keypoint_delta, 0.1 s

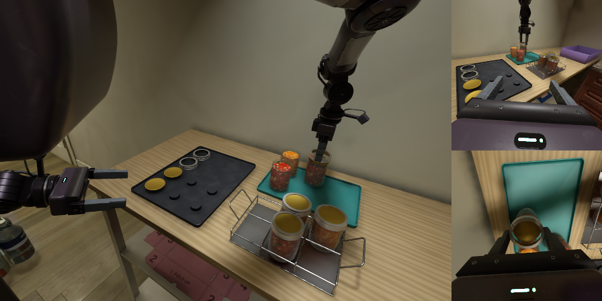R 333 350 639, 0 100 0, -50 0 -86, 70. L -234 321 398, 93 18 33, 34 0 -94, 100. Base. Camera 476, 1 48 88, 100 -3 0

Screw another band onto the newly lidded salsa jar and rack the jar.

R499507500496501493504501507 L500500500 B500500500
